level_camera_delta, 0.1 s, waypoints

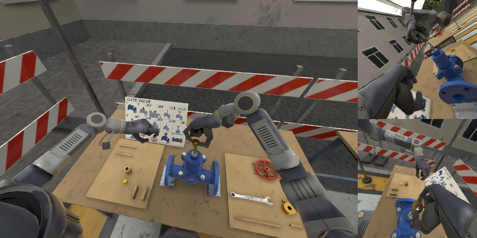R 64 440 308, -17 94 -30, -87 0 49, 15, tips 17 26 107, 18 66 108, 6 45 63, -10 43 56, -22 42 51. L -124 517 390, 44 89 9, -87 45 -19, 13, tips 18 -27 107, 17 -67 107, 6 -43 74, -10 -40 66, -22 -39 59. Base. Camera 1514, 0 70 71, 100 0 0

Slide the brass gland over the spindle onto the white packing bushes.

R500503500500501500486t500502498i500497498m500500501r500500500l501499501 L501499500500499501501t500500500i499499501m500500499r500500500l500500499 B500500500
